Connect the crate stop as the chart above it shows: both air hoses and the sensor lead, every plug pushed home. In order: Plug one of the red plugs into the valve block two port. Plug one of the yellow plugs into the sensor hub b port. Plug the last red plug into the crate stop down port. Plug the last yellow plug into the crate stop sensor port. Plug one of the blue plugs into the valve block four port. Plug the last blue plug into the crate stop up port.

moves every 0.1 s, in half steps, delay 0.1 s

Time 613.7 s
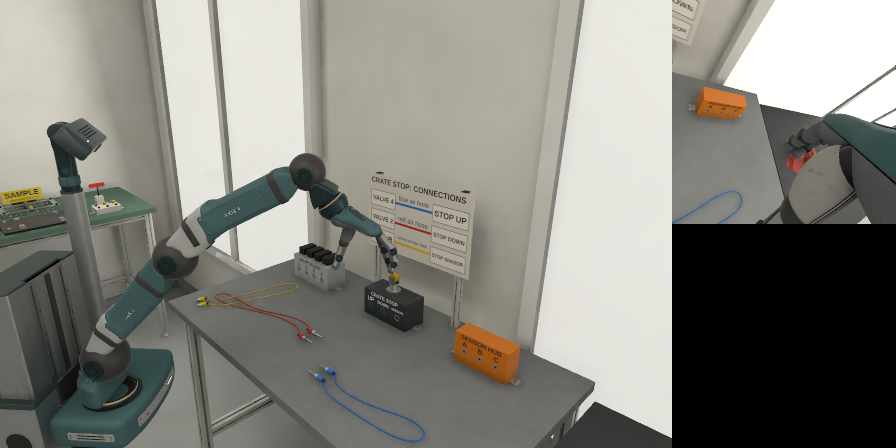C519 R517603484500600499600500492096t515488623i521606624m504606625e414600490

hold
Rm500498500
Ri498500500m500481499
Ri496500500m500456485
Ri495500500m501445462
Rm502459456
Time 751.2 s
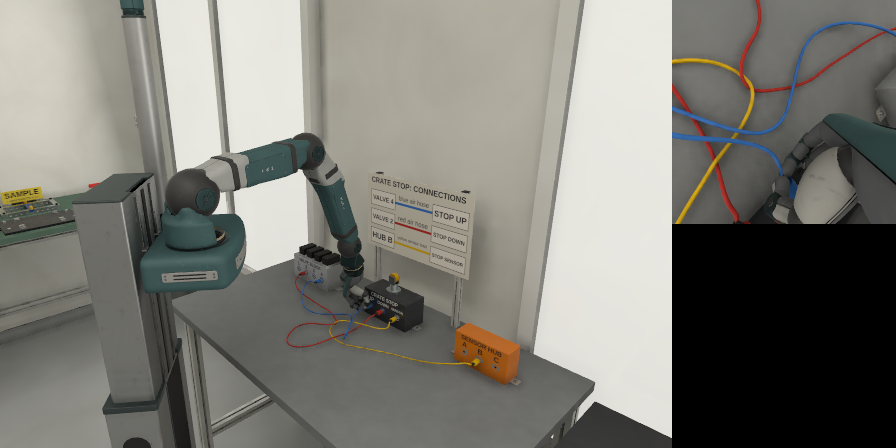C519 R525691591559577475448560561003t518534606i518560607m506544570e483554559

R469452512500494500500t499492501m500499504
R465438519500492500500t500497500i500502500m500500502
R471440520498492500500
R483462515
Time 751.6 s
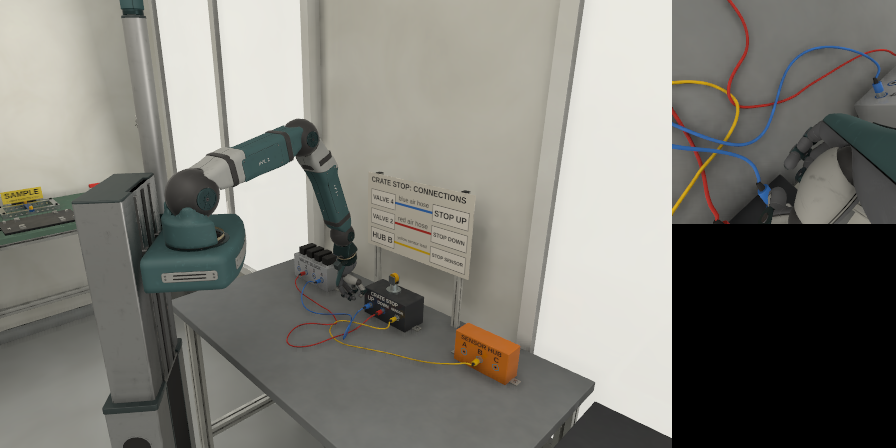C519 R519679595561577479445560558014t517527606i517567607m506543574e478543561

hold
hold
R502500498500500500500
R498496496t499494500i499506500
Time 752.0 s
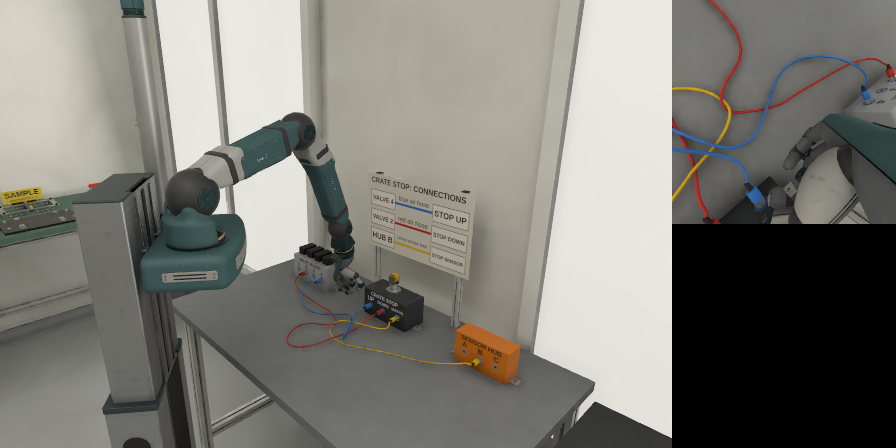C519 R518678596561577479444560558014t518527606i518567607m506544574e477542561

R481480481t498486506i498517509
R461462465500498500500t497486509
R444446448t498488508
R435436439500498500500
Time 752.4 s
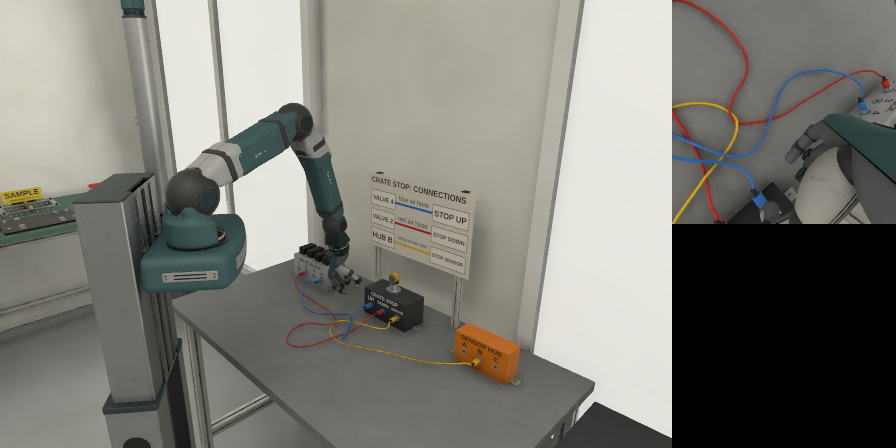C519 R511670589561577480444560557036t515512614i515583616m506544574e474531558

R433432437500496500500
R435434439t499499500
R446446448498498502500t501500500
R459460459498498502500
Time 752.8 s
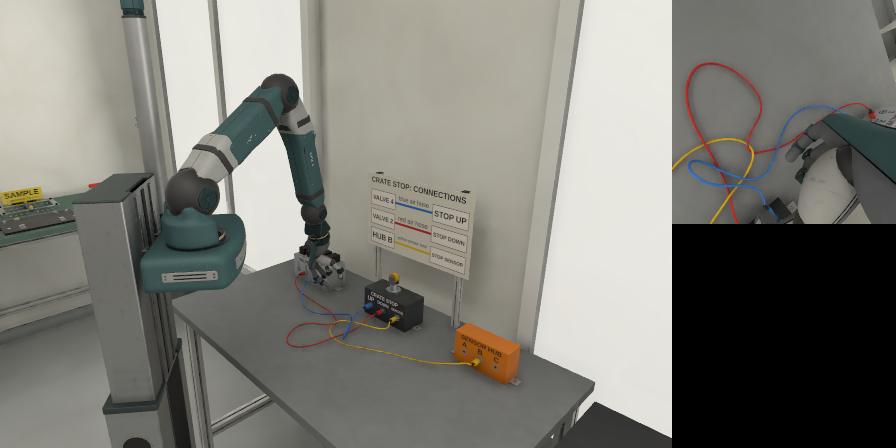C519 R497657577562577481443560556040t515509615i516584616m506544574e466515552

R478478478t501500500
R493492492
hold
hold
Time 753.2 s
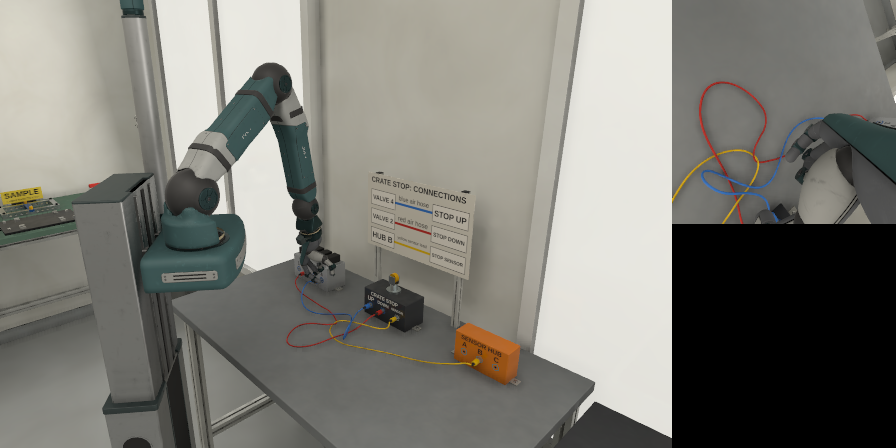C519 R494654574561577481442560555039t516509615i516584616m506544574e464511550

hold
hold
hold
hold
